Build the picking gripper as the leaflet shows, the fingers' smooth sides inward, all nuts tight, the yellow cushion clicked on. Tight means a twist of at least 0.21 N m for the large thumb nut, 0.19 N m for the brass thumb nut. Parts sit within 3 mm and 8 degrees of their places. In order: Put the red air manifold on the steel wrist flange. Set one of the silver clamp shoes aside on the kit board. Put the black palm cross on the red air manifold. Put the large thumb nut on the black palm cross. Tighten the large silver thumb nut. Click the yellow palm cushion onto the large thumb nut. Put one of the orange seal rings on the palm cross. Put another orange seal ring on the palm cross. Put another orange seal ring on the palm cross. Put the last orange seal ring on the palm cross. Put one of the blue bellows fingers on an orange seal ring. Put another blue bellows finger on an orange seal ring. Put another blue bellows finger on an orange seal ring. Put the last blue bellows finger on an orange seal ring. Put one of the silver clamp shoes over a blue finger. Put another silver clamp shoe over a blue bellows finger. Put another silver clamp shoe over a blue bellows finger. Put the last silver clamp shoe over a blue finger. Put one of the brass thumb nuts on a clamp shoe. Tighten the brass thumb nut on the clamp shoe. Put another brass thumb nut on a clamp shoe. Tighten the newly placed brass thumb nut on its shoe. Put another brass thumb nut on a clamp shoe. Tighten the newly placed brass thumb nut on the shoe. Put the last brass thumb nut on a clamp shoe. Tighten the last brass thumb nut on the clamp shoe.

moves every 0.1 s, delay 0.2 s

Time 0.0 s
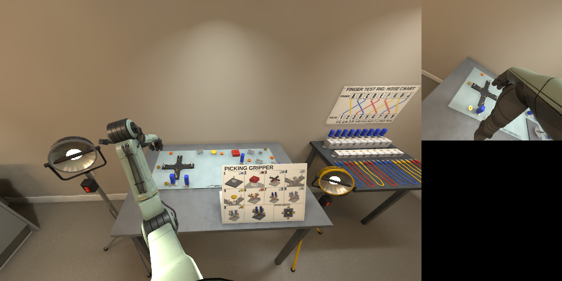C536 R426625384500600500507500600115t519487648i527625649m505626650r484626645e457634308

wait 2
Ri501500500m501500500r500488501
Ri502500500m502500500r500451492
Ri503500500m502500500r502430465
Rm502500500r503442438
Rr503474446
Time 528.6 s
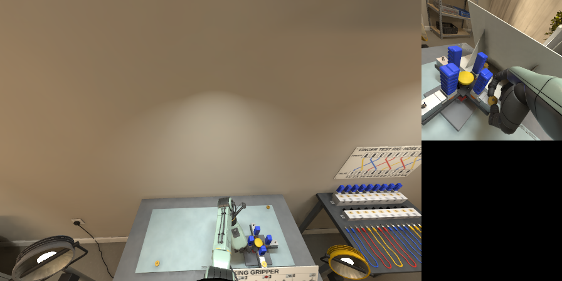C536 R541741334517598504527500404004t513539629i533570631m508554583r486550575e505666277

Rt508506496i496494497
Ri497494497
Rt503499499i498501500
Rt501498499i499504500
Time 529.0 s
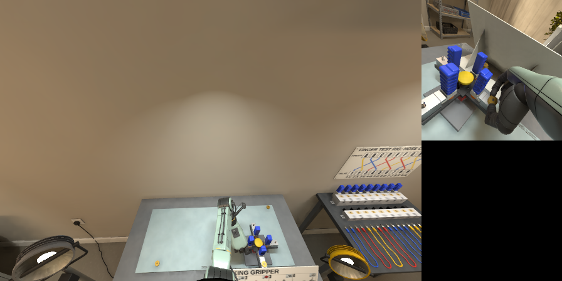C536 R541741333517598504527500404008t520537630i526573630m508554583r486550575e506666277

Rt501498499i501504500
Rt497499499i504503500
Rt491500500i508499500
Rt487502500i511496500
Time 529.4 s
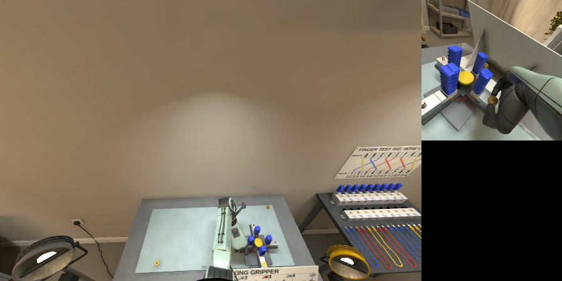C536 R541741334517598504527500404012t522534629i524576630m508554583r486550575e505666277

Rt488504500i510495500
Rt495505500i505494500
Rt502507499i499493499
Rt506509498i495491497
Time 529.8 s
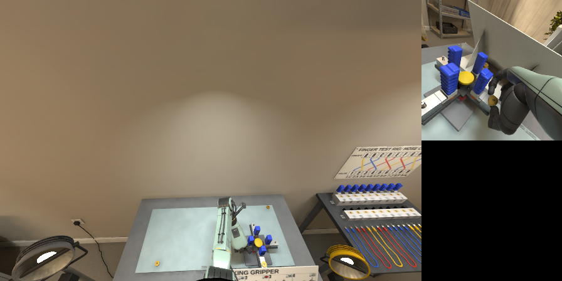C536 R541741334517598504527500404009t509536628i536574630m508554583r486550575e505666277

Rt507507499i495493498
Ri496495498
Rt507505498i496496497
Rt507504498i495496497
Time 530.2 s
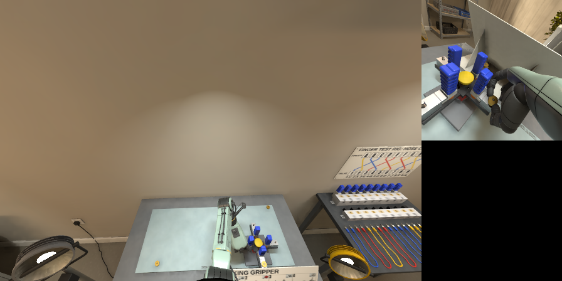C536 R541741333517598504527500404001t510541629i535568630m508554583r486550575e506666277

Rt508504497i494496497
Rt509505497
Rt509506497i495495497
Rt509506497i496495497
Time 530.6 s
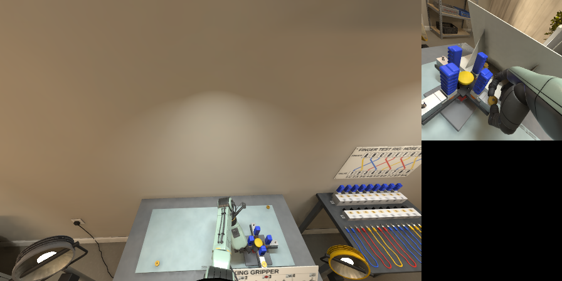C536 R541741333517598504527500404005t513538629i531570631m508554583r486550575e505666277

Ri497494497
Rt504499499i498500500
Ri499503500
Rt502498499i500505500
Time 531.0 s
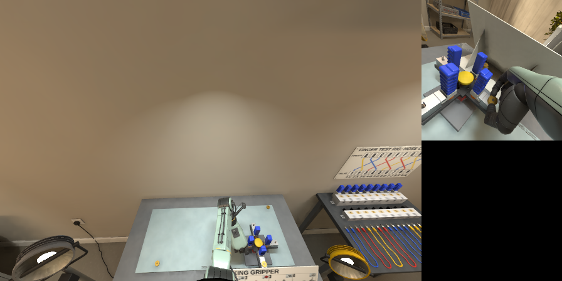C536 R541741333517598504527500404008t520536630i525573631m508554583r486550575e506666277

Rt499498499i502503500
Rt493499499i506501500
Rt488502500i510497500
Rt487504500i511495500
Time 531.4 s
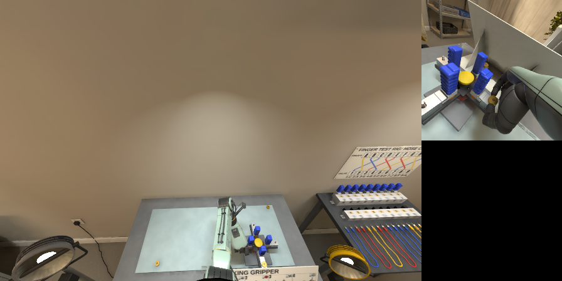C536 R541741333517598504527500404012t522534629i525577631m508554583r486550575e505666277

Rt492505500i507494500
Rt499506499i501493498
Rt505508498i496492497
Rt506509498i494492497
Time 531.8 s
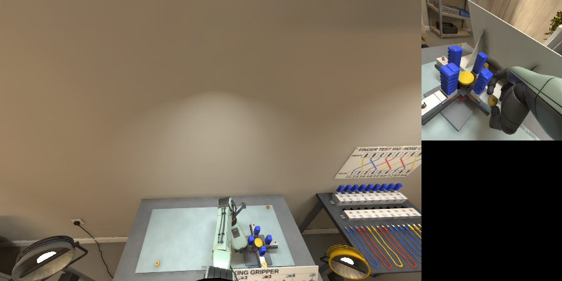C536 R541741334517598504527500404007t508537629i537573631m508554583r486550575e505666277

Rt507506499i496495498
Ri496495498
Rt508504498i496496497
Rt508504497i495496497
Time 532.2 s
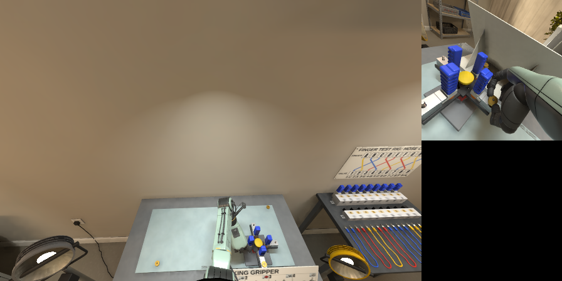C536 R541741334517598504527500404001t510541629i535568630m508554583r486550575e506666277

Rt509505497i495496497
Rt509505497i495495497
Rt509506497i495495497
Rt508506497
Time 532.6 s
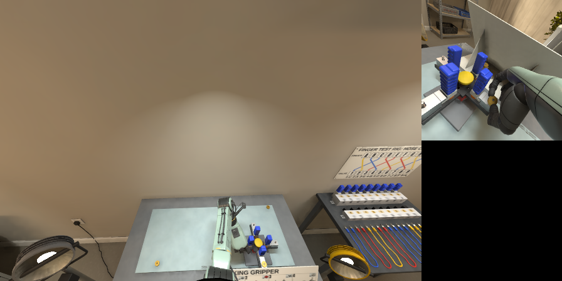C536 R541741333517598504527500404005t515538629i531571630m508554583r486550575e505666277

Ri498494497
Rt502499498i498502500
Rt502498498i499505500
Rt500498499i500505501
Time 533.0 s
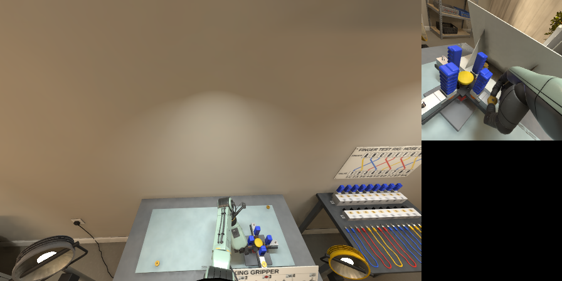C536 R541741333517598504527500404008t521536630i525573630m508554583r486550575e506666277

Rt496499500i505502500
Rt490501500i510498500
Rt487503500i512495500
Rt490504500i509494500
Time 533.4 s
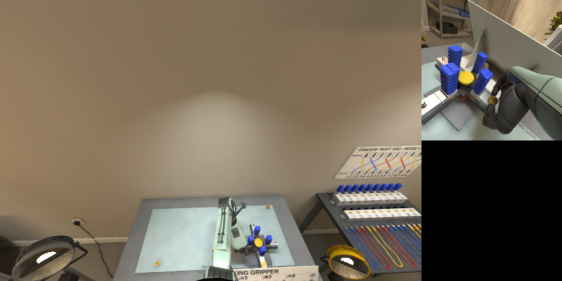C536 R541741333517598504527500404013t521534628i526578631m508554583r486550575e505666277

Rt496506500i503494500
Rt503508499i497493498
Rt506509498i494492497
Rt507506499
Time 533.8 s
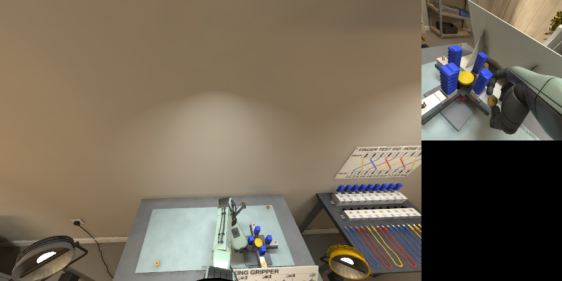C536 R541741333517598504527500404005t508538629i538571631m508554583r486550575e505666277

hold
Rt507505498i496495497
Rt507504497i495496497
Rt509504497i495496497
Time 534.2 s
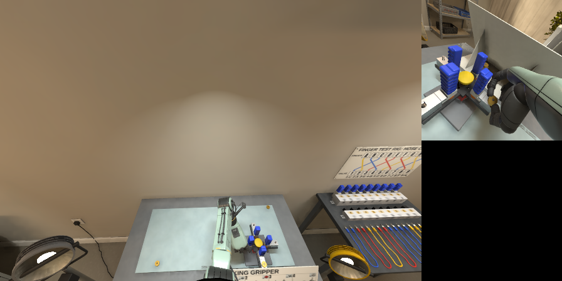C536 R541741333517598504527500404002t511540629i535569631m508554583r486550575e506666277

Rt509505497i495496497
Rt509506497i495495497
Rt508506497i495495497
Rt507507496
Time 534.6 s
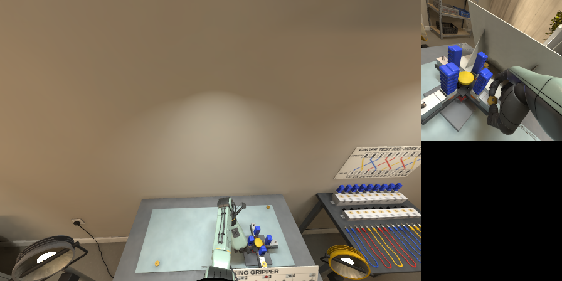C536 R541741333517599504527500404006t516538629i530571631m508554583r486550575e505666277

Rt503499499i498501500
Rt503498498i500504500
Rt502498499i500505500
Rt498499499i503503500
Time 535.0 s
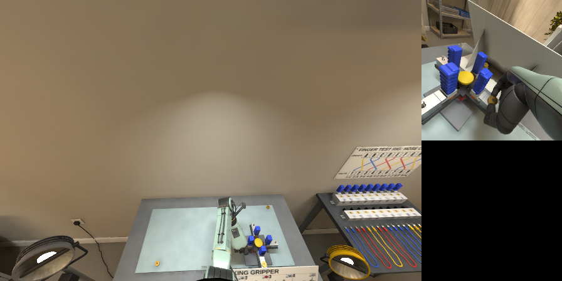C536 R541741333517598504527500404009t521536630i524573630m508554583r486550575e505666277

Rt492500500i508500500
Rt487502500i511496500
Rt488504500i511494500
Rt493505500i505494500
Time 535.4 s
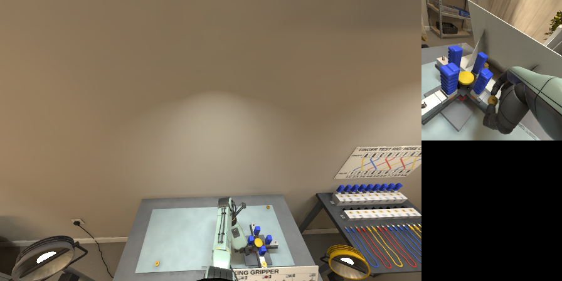C536 R541741334517598504527500404013t519534628i528578631m508554583r486550575e505666277

Rt500507500i499493499
Rt505508499i495492498
Rt506508498i495492497
Rt507506498i496495498
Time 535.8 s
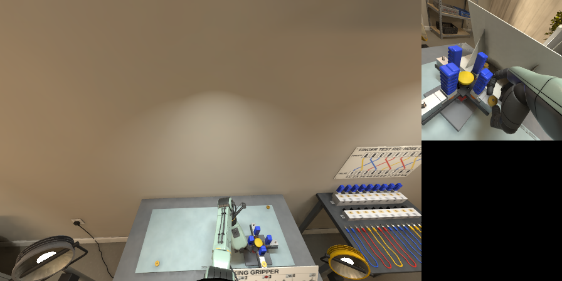C536 R541741333517598504527500404004t508539629i537570630m508554583r486550575e505666277

Rt507505498
Rt508504498i496496497
Rt508504498i495496497
Rt509505497i494496497
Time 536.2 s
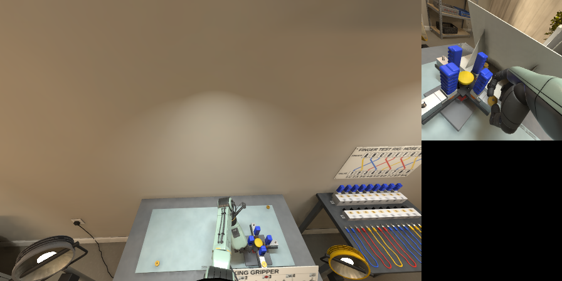C536 R541741333517598504527500404002t511540629i534569631m508554583r486550575e506666277

Rt510505497i495496497
Rt510506497i496495497
Ri497494497
Rt507507496
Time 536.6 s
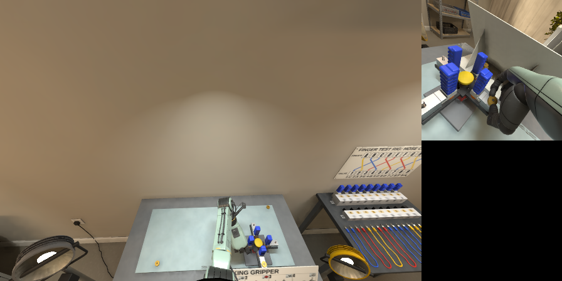C536 R541741333517598504527500404006t516537629i528572631m508554583r486550575e505666277

Rt504499499i498503500
Rt503498499i499505500
Rt501498499i501505500
Rt495499499i506502500
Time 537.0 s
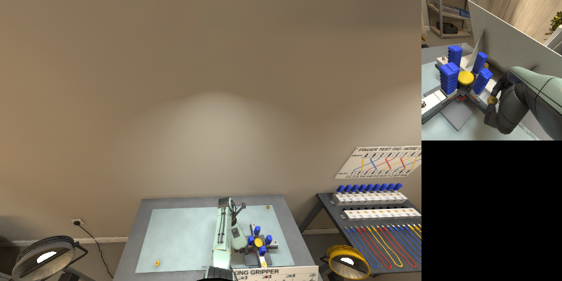C536 R541741333517598504528500404008t521536629i524573630m508554583r486550575e505666277

Rt489501500i510498500
Rt487503500i512495500
Rt491504500i508494500
Rt498506499i502493499
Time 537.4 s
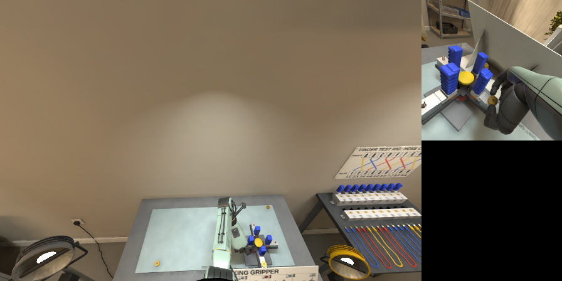C536 R541741334517598504527500404012t517534628i530577631m508554583r486550575e505666277

Rt503508499i496492498
Rt506509498i494491497
Rt507507499i496494498
Ri496495498
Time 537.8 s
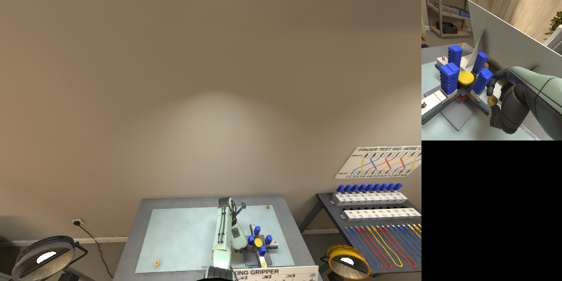C536 R541741333517598504527500404003t509539628i536569630m508554583r486550575e505666277

Rt508505498i496496497
Rt509505497i495496497
Rt510505497i495496497
Rt510505497i494496497
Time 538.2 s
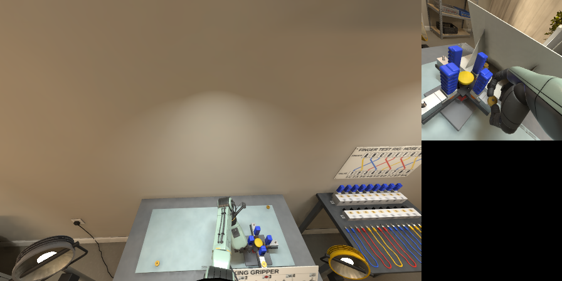C536 R541741334517598505527500404002t510540629i534569631m508554583r486550575e506666277

Rt510506497i494495497
Rt510506497
hold
Rt507499499i498501500
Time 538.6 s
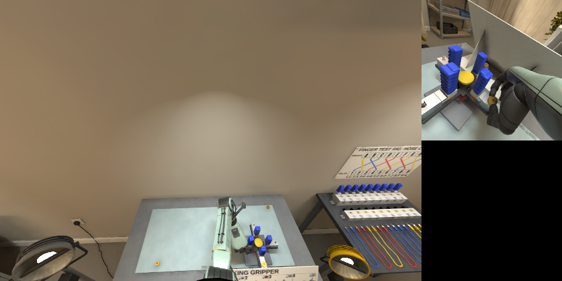C536 R541741334517598504528500404007t515537629i527572631m508554583r486550575e505666277

Rt507498499i499504500
Rt506497499i500505500
Rt500499499i504502499
Rt492501499i508499499
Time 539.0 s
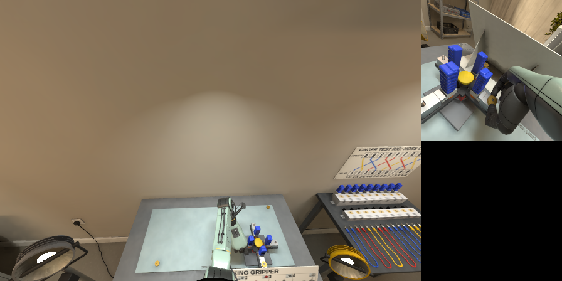C536 R541741333517599504528500404010t519535629i524575631m508554583r486550575e505666277

Rt487503500i511496500
Rt488504500i510495500
Rt495505500i505494500
Rt502507499i499493498
